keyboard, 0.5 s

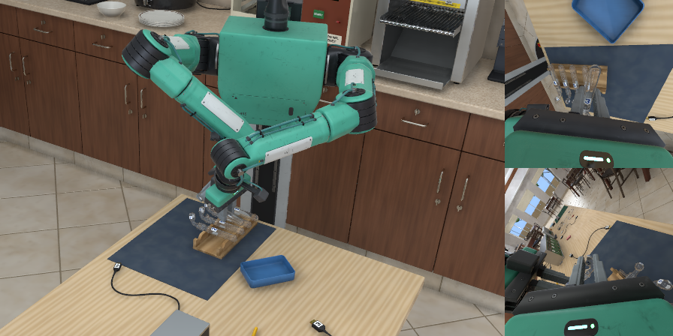R -75 838 1410, -59 39 -71, -46 55 69, 17. L -15 854 1355, -2 93 36, -67 26 -70, 17. Base. Camera 1788, 3 47 88, 100 -6 0

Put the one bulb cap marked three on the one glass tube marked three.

R> d4 r5 w7 z10 L> x17
